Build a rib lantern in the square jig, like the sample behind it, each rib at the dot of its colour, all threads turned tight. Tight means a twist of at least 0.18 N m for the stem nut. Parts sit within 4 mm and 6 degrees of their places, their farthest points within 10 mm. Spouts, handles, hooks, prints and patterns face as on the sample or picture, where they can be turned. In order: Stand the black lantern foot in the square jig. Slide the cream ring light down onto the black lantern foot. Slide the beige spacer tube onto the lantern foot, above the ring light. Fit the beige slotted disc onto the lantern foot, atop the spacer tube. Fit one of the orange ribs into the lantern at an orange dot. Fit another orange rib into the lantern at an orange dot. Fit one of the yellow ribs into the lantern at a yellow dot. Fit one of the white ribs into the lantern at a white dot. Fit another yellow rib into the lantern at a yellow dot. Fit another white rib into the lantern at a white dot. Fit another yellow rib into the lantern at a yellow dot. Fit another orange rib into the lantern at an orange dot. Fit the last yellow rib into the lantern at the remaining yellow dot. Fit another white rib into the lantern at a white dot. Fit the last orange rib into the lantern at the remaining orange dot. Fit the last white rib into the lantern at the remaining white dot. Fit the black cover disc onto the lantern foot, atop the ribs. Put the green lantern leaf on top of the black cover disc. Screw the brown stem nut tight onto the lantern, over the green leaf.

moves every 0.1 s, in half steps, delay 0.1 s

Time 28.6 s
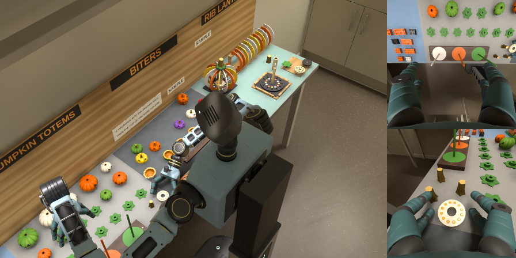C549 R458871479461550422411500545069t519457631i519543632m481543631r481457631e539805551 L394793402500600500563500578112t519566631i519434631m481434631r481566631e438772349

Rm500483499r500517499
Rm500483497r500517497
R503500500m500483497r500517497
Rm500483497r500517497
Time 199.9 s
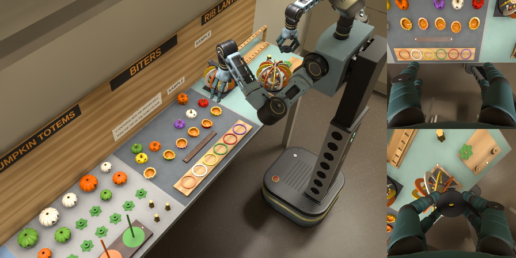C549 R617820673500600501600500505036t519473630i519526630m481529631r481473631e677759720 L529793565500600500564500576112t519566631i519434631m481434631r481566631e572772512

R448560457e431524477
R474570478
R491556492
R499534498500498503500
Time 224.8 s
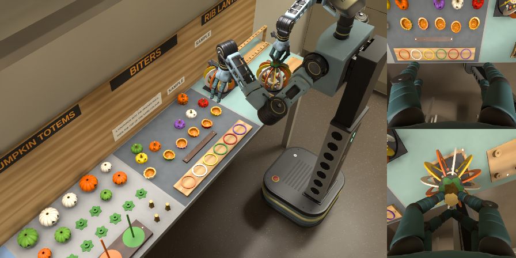C549 R607828660500600500591500543018t519483630i519517630m481505626r481495626e660761715 L529793565500600500564500576112t519566631i519434631m481434631r481566631e572771511

R479500502500646500500e483492489
R480500507501650502500e488494492
R481500511501650502500e493492495
R484500516501650502500e497492497
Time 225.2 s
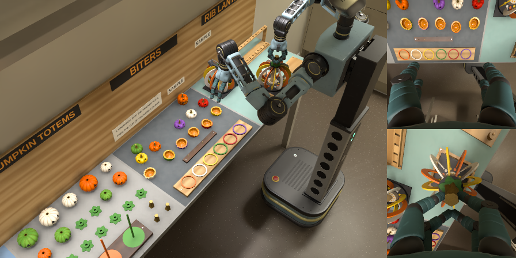C549 R604828660501600500593499464018t518483630i519517630m481505626r481495626e657760713 L529793565500600500564500576112t519566631i519434631m481434631r481566631e572771511

R488500520500650500500e503490500
R492500522500650500500
R497500524500650500500
R502500524501650502500e512492505
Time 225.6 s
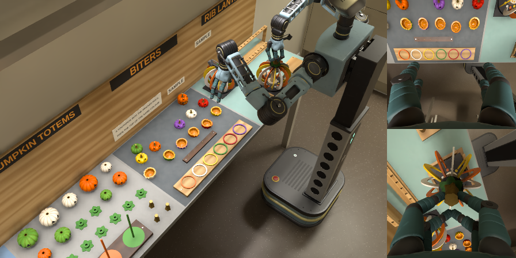C549 R601828663501600500533500405018t518483630i519517630m481505626r481495626e657759713 L529793565500600500564500576112t519566631i519434631m481434631r481566631e572772511

R508500525501650502500e515488506
R514500522501650502500e519486507
R517500520500650500500e519488507
R521500516500650500500e519488507
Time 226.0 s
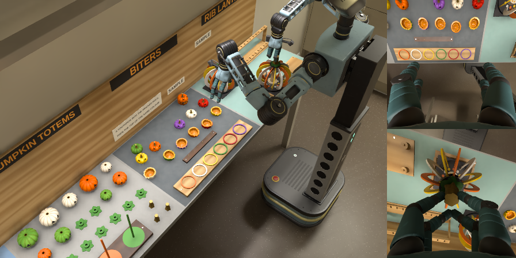C549 R601828667500600500449500414018t518483630i519517630m481505626r481495626e660757714 L529793565500600500564500576112t519566631i519434631m481434631r481566631e572772511

R524500513500650500500e518488506
R526500507502650499500e518486506
R528500502502650499500e517484504
R527500498500652500500e511486501
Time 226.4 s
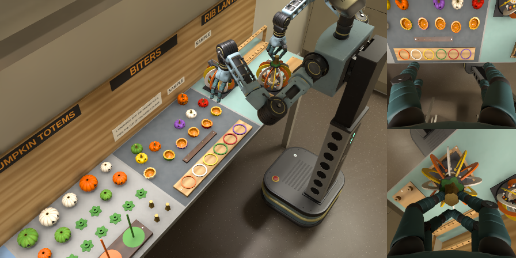C549 R605828669500600500401500483018t518483630i519517630m481505626r481495626e664755715 L529793565500600500564500576112t519566631i519434631m481434631r481566631e572771511

R525500492500652500500e507484499
R524500488500650500500e502486496
R520500483500650500500e498484494
R516500479500650500500e492482491
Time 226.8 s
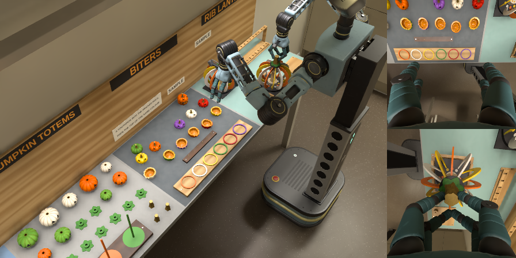C549 R608828668500600500424500565018t518483630i519517630m481505626r481495626e665752715 L529793565500600500564500576112t519566631i519434631m481434631r481566631e572771511

R510500478500650500500e486482486
R506500476500650500500e486478486
R502500477499642498500e481482484
R500500484499602498500
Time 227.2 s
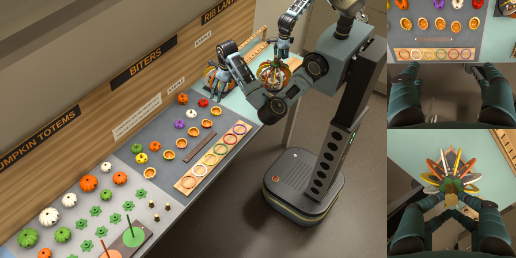C549 R610828664500600500500500600018t518483630i519517630m481505626r481495626e664749713 L529793565500600500564500576112t519566631i519434631m481434631r481566631e572772511

R501500492500556500500
hold
hold
hold
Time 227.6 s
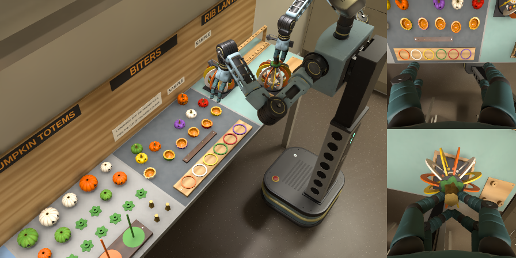C549 R610828662500600500544499590018t518483630i519517630m481505626r481495626e662747712 L529793565500600500564500576112t519566631i519434631m481434631r481566631e572771511

hold
Rt500515494i500476488m500485491r500515491
R503500500498496501500t500499500i500499500m500499500r500499500
R504500502498484501500t500498500i500502500m500502500r500498500
R505500506498464501500t500496500i500504500m500504500r500496500
R506500513500424500500t500492500i500507500m500512502r500488502
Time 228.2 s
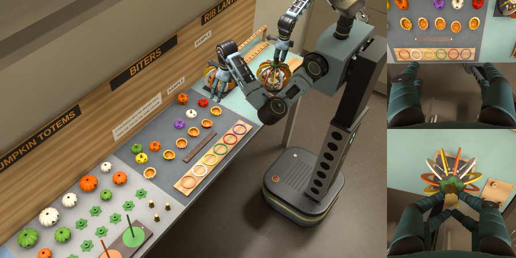C549 R610828662500600500540500592023t518480630i519520631m481507627r481492627e662747712 L529793565500600500564500576112t519566631i519434631m481434631r481566631e572771511

R505500519500388500500t500491500i500508500m500515503r500486503
R501500523500362500500t500496500i500504500m500514503r500487503e513518512
R498502523500354500500m500510502r500491502e512514511
R492502522500350500500r500494501e506514508
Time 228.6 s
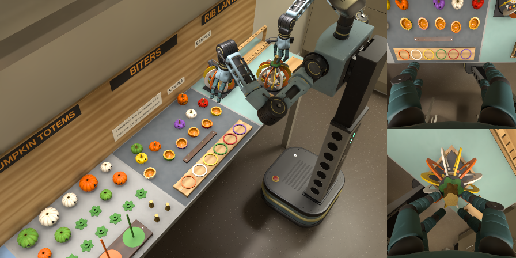C549 R610828665500600500478500598037t518473630i519526631m481521630r481479630e665750714 L529793565500600500564500576112t519566631i519434631m481434631r481566631e572771511

R490502519500350500500t500501501r500496501e500520506
R484502516500348500500m500502501e495520504
R481502511500348500500e491518502
R480502507500348500500e486518499
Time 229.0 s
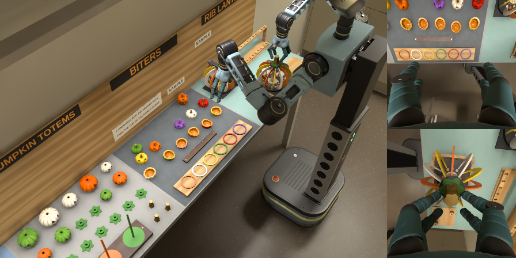C549 R608829668500600500411500546036t518474631i519526631m481525631r481475631e665753715 L529793565500600500564500576112t519566631i519434631m481434631r481566631e572772511

R477502501500350500500e481516495
R479502497500350500500e481516495
R482502491498350501500e482514494
R483502486498348501500e477516491
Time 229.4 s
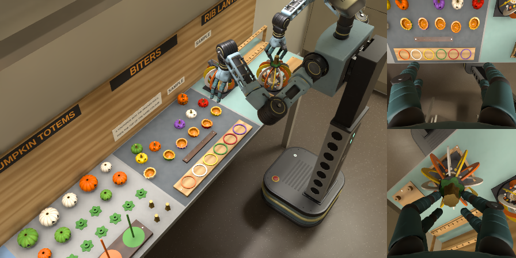C549 R604829669501600500408501462036t518474631i519526631m481526631r481474631e662756715 L529793565500600500564500576112t519566631i519434631m481434631r481566631e572772511

R487502482498348501500e477516491
R490502479500348500500e477514491
R495502478501350502500e479512491
R501504476500350500500e484510493
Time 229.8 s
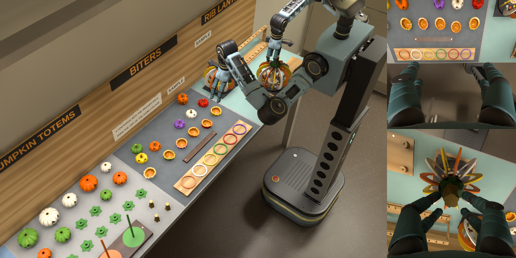C549 R601829666501600500470500405036t518474631i519526631m481526631r481474631e659758714 L529793565500600500564500576112t519566631i519434631m481434631r481566631e572771511

R506502476498350501500e486510493
R512502477498350501500e491508495
R517502480498350501500e497508500
R520502483500350500500e497508500
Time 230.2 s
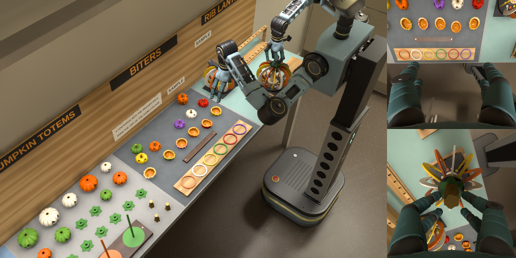C549 R601830662500600500554500416036t518474631i519526631m481526631r481474631e657760713 L529793565500600500564500576112t519566631i519434631m481434631r481566631e572771511

R524502488500348500500e501510502
R525502492500348500500e508508506
R527502498500348500500e512508508
R528502502498350501500e515508508
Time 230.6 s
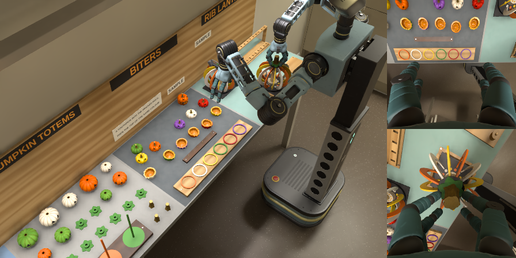C549 R605831660500600500599500487036t518474631i519526631m481526631r481474631e657761713 L529793565500600500564500576112t519566631i519434631m481434631r481566631e572772511

R525502505500358500500e517506511
R518502506500398500500e511504507
R511500504500444500500
hold
